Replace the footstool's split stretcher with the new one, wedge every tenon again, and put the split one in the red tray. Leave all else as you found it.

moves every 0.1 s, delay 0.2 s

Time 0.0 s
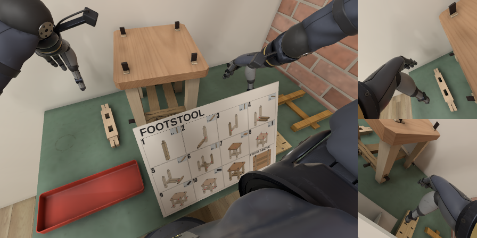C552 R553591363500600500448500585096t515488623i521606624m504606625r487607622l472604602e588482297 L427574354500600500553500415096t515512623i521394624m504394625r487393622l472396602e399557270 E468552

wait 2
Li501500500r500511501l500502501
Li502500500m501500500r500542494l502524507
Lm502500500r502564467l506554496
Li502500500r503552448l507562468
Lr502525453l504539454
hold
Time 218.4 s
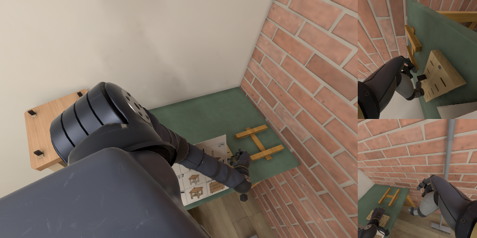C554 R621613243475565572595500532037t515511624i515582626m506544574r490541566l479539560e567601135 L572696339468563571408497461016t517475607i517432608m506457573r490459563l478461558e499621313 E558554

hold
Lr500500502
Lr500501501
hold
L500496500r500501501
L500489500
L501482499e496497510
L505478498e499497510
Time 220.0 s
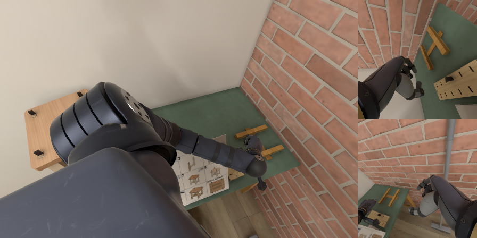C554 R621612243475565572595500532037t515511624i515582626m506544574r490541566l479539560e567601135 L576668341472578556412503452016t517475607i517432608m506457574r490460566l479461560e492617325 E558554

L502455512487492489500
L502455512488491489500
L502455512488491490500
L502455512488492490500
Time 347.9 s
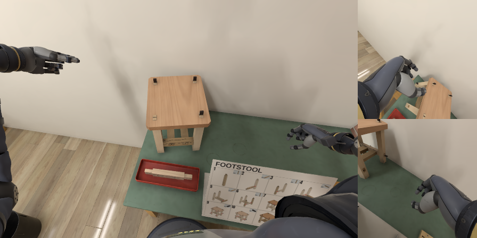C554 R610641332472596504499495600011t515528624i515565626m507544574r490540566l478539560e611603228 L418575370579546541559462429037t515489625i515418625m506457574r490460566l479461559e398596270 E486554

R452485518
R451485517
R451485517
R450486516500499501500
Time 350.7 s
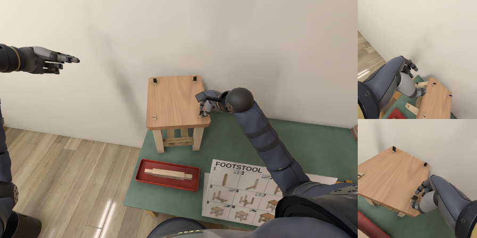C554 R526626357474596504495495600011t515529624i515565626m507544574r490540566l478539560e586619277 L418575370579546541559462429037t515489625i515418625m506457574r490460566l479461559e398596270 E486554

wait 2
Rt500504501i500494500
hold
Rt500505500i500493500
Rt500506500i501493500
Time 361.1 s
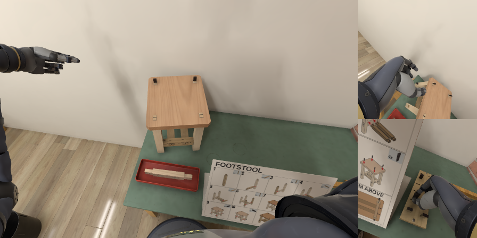C554 R645696278469594512517493598000t515539624i516553626m507545563r490543556l478542551e596614225 L418575370579546541559462429037t515489625i515418625m506457574r490460566l479461559e398596270 E486554

hold
hold
hold
R500499499501501501500
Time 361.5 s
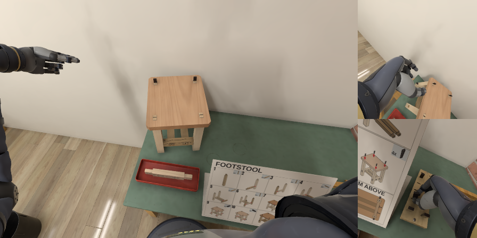C554 R645697278471595512517493598000t515539624i517552626m507545563r490543556l478542551e595614225 L418575370579546541559462429037t515489625i515418625m506457574r490460566l479461559e398596270 E486554

R500498499503502504500
R501499499505504508500
R501500499507505511500
R501501499506504509500
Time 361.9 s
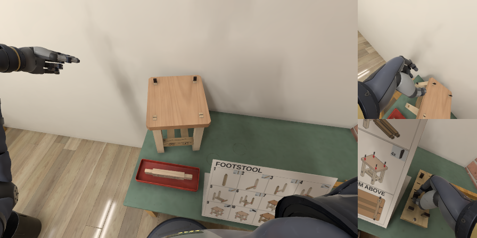C554 R645697278469594514519491598000t515539624i517552626m507545563r490543556l478542551e595614225 L418575370579545541559462429037t515489625i515418625m506457574r490460566l479461559e398596270 E486554

R500502499504502505500
R499502500501501501500
R499503500500501499500t503510497
R499504500500500498500
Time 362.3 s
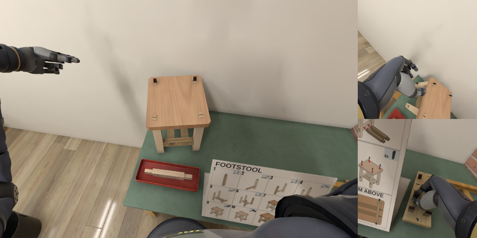C554 R645697278459588524525486596000t515539624i517552626m507545563r490543556l478542551e599613231 L418575370579546541559462429037t515489625i515418625m506457574r490460566l479461559e398596270 E486554

R499504500500500498500
R500504500499500499500
hold
hold
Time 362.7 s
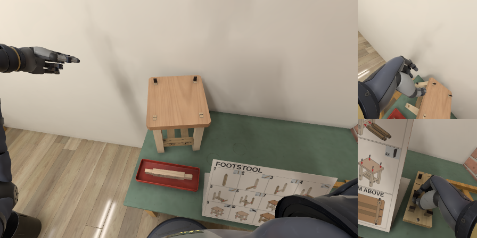C554 R645698278461589524526485595000t516540624i517552626m507545563r490543556l478542551e599614231 L418575370579545541559462429037t515489625i515418625m506457574r490460566l479461559e399596270 E486554

hold
R499500500
R499497500
R499497499
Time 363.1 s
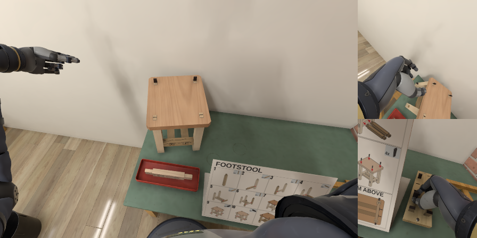C554 R645698278461589524526486596000t517540624i517552626m507545563r490543556l478542551e599614231 L418575370579545541559462429037t515489625i515418625m506457574r490460566l479461559e399596270 E486554

R500499498
hold
R500502500
R500503500
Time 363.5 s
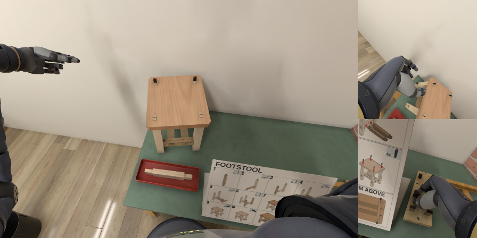C554 R645697277461589524526486596000t516539624i517552626m507545563r490543556l478542551e598614229 L418575370579546541559462429037t515489625i515418625m506457574r490460566l479461559e398596270 E486554

R500503500
hold
Rt499510496
hold
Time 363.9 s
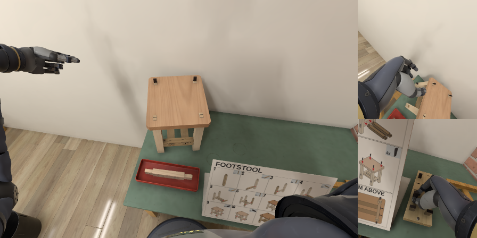C554 R645698278461589524526486596000t517539624i517552626m507545563r490543556l478542551e599614230 L418575370579545541559462429037t515489625i515418625m506457574r490460566l479461559e399596270 E486554

hold
Rt500500501i500502500l501500500
hold
Ri501502500
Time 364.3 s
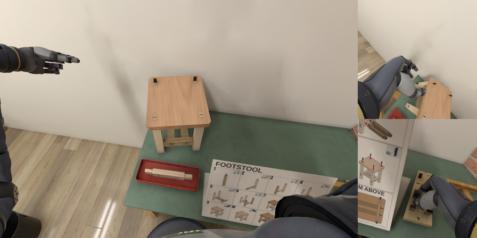C554 R645698278461589524526486596000t517539624i517552626m507545563r490543556l478542551e599614231 L418575370579545541559462429037t515489625i515418625m506457574r490460566l479461559e399596270 E486554

Rt500500499i501502500
Ri501502500
Ri500503500
Rt499500500i499501500
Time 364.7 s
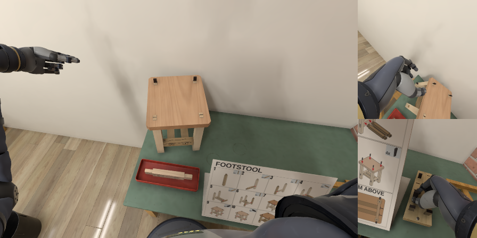C554 R645698278461589524526486596000t517540624i517556626m507545563r490543556l478542551e599614231 L418575370579545541559462429037t515489625i515418625m506457574r490460566l479461559e399596270 E486554

Ri499499500
hold
Ri500498500
Ri500499500
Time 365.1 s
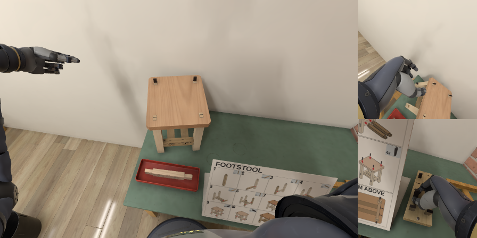C554 R645698278461589524526486596000t517540624i517557626m507545563r490543556l478542551e599614231 L418575370579545541559462429037t515489625i515418625m506457574r490460566l479461559e399596270 E486554

Ri500500501
Rt500496500i501502500
Rt500498499i501502500
Rt501498499i501502500
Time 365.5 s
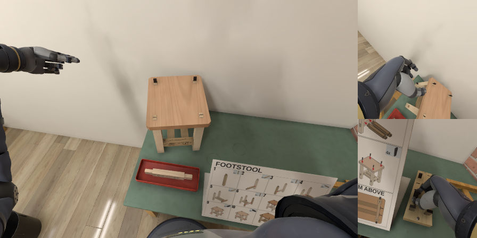C554 R645698278461589524526486596000t517540624i516558627m507545563r490543556l478542551e599614231 L418575370579545541559462429037t515489625i515418625m506457574r490460566l479461559e399596270 E486554

Rt501496500i501502501
Rt500492501
Rt499494501
Rt499496501i501502500
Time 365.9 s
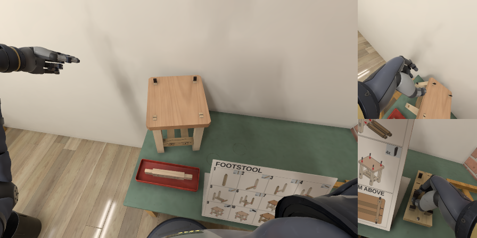C554 R645698278461589524526486596000t518537623i518557627m507545563r490543556l478542551e598614230 L418575370579546541559462429037t515489625i515418625m506457574r490460566l479461559e398596270 E486554

Rt500499501
Rt500501500i501502500
Rt500502500i501502500
Rt500502500i501502500
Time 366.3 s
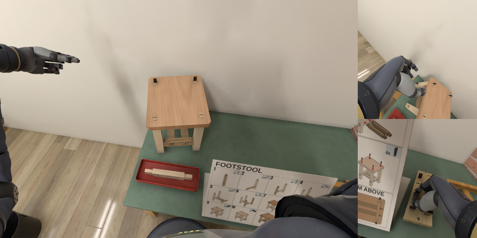C554 R645698278461589524526486596000t518536623i519559627m507545563r490543556l478542551e598614230 L418575370579545541559462429037t515489625i515418625m506457574r490460566l479461559e398596270 E486554

Ri501502500
R500501500t500500501i501502500
Rt499497501i501502500
Rt499494501i501502500
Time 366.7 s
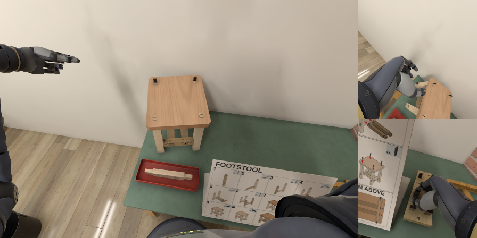C554 R645698277461589524526486596000t518539623i520561627m507545563r490543556l478542551e598614230 L418575370579545541559462429037t515489625i515418625m506457574r490460566l479461559e399596270 E486554

Rt498491502i500502500
R500498500i500502500
R500496499t498491501i500502500
R500494499t498492501i500502500
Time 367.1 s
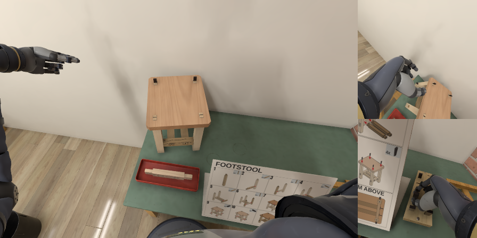C554 R645698278461589524526486596003t518536624i521563627m507545563r490543556l478542551e599614231 L418575370579545541559462429037t515489625i515418625m506457574r490460566l479461559e398596270 E486554

R501493499
R501493499t499497501
R501493498t500502500
R501493499t501506499
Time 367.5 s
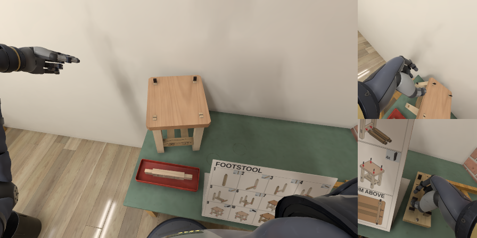C554 R645695277461589523526486596011t517529625i521565627m507545563r490543556l478542551e597614228 L418575370579546541559462429037t515489625i515418625m506457574r490460566l479461559e398596270 E486554

R501493500t500505499
Rt499501500
hold
Rt499498500
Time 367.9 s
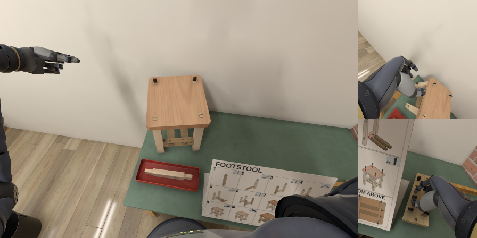C554 R645693277461589523526486596007t517534624i521566627m507545563r490543556l478542551e596614226 L418575370579546541559462429037t515489625i515418625m506457574r490460566l479461559e398596270 E486554

hold
Rt499504500i496494499m499499511r500497510l500497509
Ri495490498
Rt499505500i496490499
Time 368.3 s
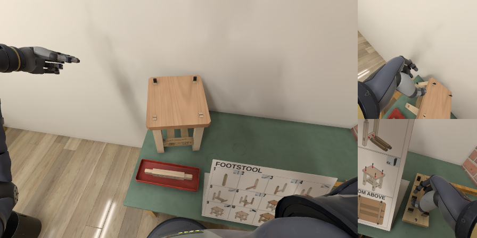C554 R645693277461589524526486596008t516532624i521565627m507545563r490543556l479542551e596614226 L418575370579546541559462429037t515489625i515418625m506457574r490460566l479461559e398596270 E486554

Rt500505500i499493499m500500503
Rt500505500i500494500
Rt500501500
Rt500504498i501494498l501500499
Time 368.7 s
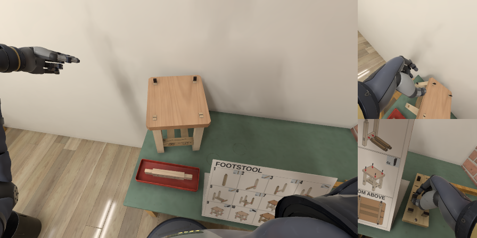C554 R645693277461589524526486596000t515537625i516555626m506544574r490540566l478539560e596614226 L418575370579546541559462429037t515489625i515418625m506457574r490460566l479461559e398596270 E486554

Rt501508496i502490496m500500497r500500497l501500497
R500499501498499500500t501511496i502490496
R500498501495497500500t501512496m500500497r500500497
R500498501494496501500t501511497m500500497r500500497l501501497
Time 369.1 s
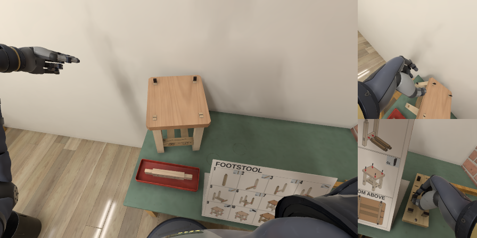C554 R645693277461589523526486596000t515537624i517553626m506544573r490540564l479539558e596614226 L418575370579546541559462429037t515489625i515418625m506457574r490460566l479461559e398596270 E486554

R500500502494496501500m500500497
R500502501496498501500i501490496m500500497r500500497
R500502501498499500500m500500497r500500497l500500498
R500502500
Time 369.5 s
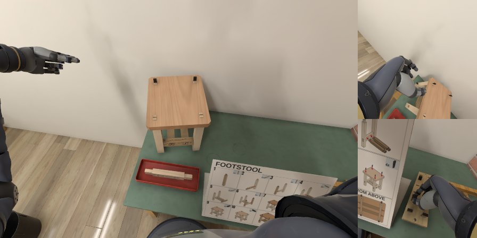C554 R645692278459590514521494598000t515538624i517554626m506544569r490540561l479540555e598612226 L418575370579545541559462429037t515489625i515418625m506457574r490460566l479461559e398596270 E486554

R500502500t502510497m500500497r500501497l500500498
hold
Rm500500497l500501499
hold
